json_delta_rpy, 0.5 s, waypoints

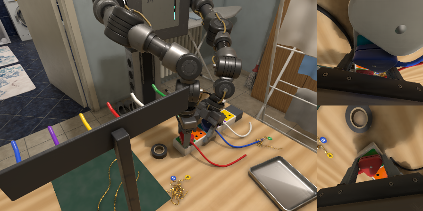R 639 -212 62, 1 0 -100, -95 32 -1, 58. L 632 -129 28, 5 -50 -87, 99 11 -1, 68. Camera 1050 -551 618, -69 39 -61, 51 86 -2

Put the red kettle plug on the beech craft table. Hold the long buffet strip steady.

{"right": {"position": {"x": -1.2, "y": 0.5, "z": 5.8}, "rotation": {"roll": 0.3, "pitch": 0.8, "yaw": 0.5}, "grip": 0.44}, "left": {"position": {"x": 0.2, "y": -0.1, "z": -9.2}, "rotation": {"roll": 0.3, "pitch": -0.4, "yaw": -0.5}, "grip": 0.54}}
